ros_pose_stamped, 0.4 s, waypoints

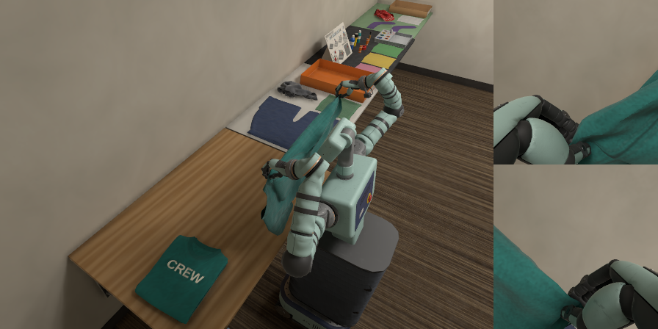R 241 -320 524, 34 -1 -94, 94 -1 34, 0, tips 15 38 102, 19 49 105, 7 47 105. L 248 314 523, 34 0 -94, -94 1 -34, 0, tips 14 -37 102, 17 -49 105, 5 -47 104. Base. Camera -112 1005 1302, 40 -61 -68, -84 -55 0
right_pose: {position: {x: 0.2414, y: -0.3200, z: 0.5235}, orientation: {x: 0.701, y: 0.692, z: 0.120, w: 0.125}}
right_gripper: {position: 0.0000}
right_thumb: {thumb_x: 0.0151, thumb_y: 0.0379, thumb_z: 0.1017}
right_index: {index_x: 0.0188, index_y: 0.0486, index_z: 0.1054}
right_middle: {middle_x: 0.0066, middle_y: 0.0470, middle_z: 0.1046}
left_pose: {position: {x: 0.2476, y: 0.3135, z: 0.5233}, orientation: {x: -0.693, y: 0.700, z: -0.122, w: 0.121}}
left_gripper: {position: 0.0000}
left_thumb: {thumb_x: 0.0144, thumb_y: -0.0366, thumb_z: 0.1020}
left_index: {index_x: 0.0174, index_y: -0.0494, index_z: 0.1051}
left_middle: {middle_x: 0.0047, middle_y: -0.0471, middle_z: 0.1043}
base: {forward: 0.0000, left: 0.0000, turn_left: 0.000}

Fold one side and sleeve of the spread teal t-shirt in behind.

right_pose: {position: {x: 0.2594, y: -0.3200, z: 0.4916}, orientation: {x: 0.701, y: 0.692, z: 0.119, w: 0.124}}
right_thumb: {thumb_x: 0.0190, thumb_y: 0.0683, thumb_z: 0.0811}
right_index: {index_x: 0.0157, index_y: 0.0216, index_z: 0.0902}
right_middle: {middle_x: 0.0045, middle_y: 0.0354, middle_z: 0.0980}
left_pose: {position: {x: 0.2647, y: 0.3131, z: 0.4920}, orientation: {x: -0.693, y: 0.700, z: -0.122, w: 0.122}}
left_thumb: {thumb_x: 0.0181, thumb_y: -0.0671, thumb_z: 0.0816}
left_index: {index_x: 0.0163, index_y: -0.0223, index_z: 0.0901}
left_middle: {middle_x: 0.0041, middle_y: -0.0357, middle_z: 0.0980}
